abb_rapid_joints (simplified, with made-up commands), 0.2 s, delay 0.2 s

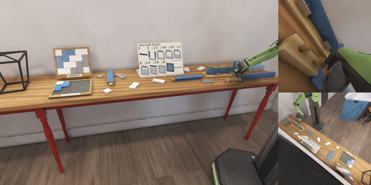R joints -41 47 104 -95 93, 98 -523 24, -52 -17 -84, 17 -98 9, 65, tips 16 7 124, 24 86 126, 6 86 125, -10 40 66. Torso joints 801. Base. Camera 726 930 628, 16 -85 -51, -98 -20 2
MoveAbsJ [-41.3,47.3,104.1,-94.7,92.6], v10, fine, tool0;
g_MoveTo 64.5;
Set_thumb [16.0,6.9,123.8];
Set_index [24.0,86.5,125.8];
Set_middle [6.2,86.3,125.4];
Set_ring [-9.9,40.4,65.9];
Set_torso [801.5];
Set_base [0.0,0.0,0.0];

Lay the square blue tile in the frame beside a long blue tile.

MoveAbsJ [-43.8,50.2,109.1,-99.6,94.5], v100, fine, tool0;
g_MoveTo 64.6;
Set_thumb [14.8,7.0,124.0];
Set_index [24.0,86.3,125.8];
Set_middle [6.2,86.5,125.5];
Set_ring [-9.9,40.5,65.5];
